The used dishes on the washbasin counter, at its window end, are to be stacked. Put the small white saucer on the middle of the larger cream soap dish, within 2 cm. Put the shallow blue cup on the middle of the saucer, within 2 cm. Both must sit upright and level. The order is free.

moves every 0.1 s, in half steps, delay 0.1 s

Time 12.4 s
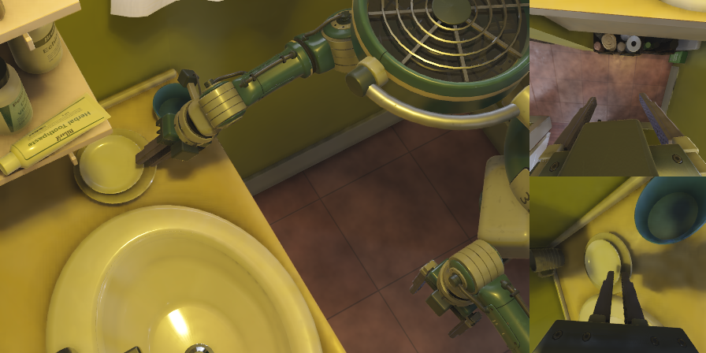C566 R467827398444583498582556514018e548771426 L587826335500600500436500577080e623769292

R513476505531468509500
R511478504529468508500
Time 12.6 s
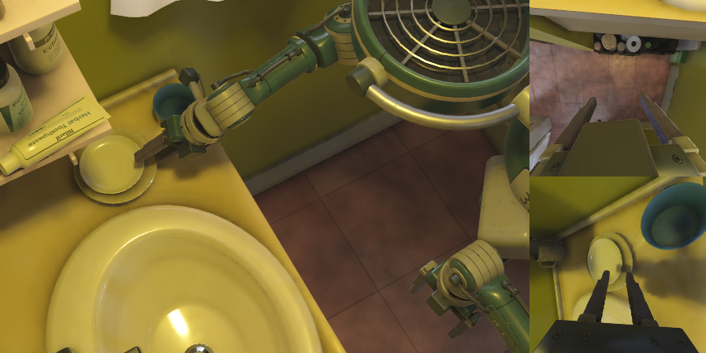C566 R468825398442581500578556527029e549770429 L587826335500600500436500577080e623769292

R512482508528468510500
R511484510528470510500
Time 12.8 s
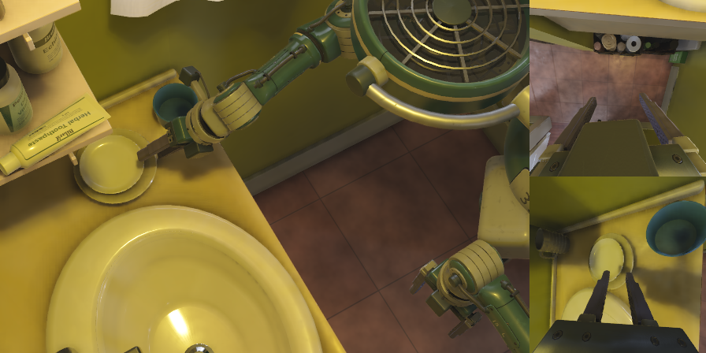C566 R469823399439579501573555541029e550768432 L587826335500600500436500577080e623769292

R511486512529468508500
R510488514529468508500
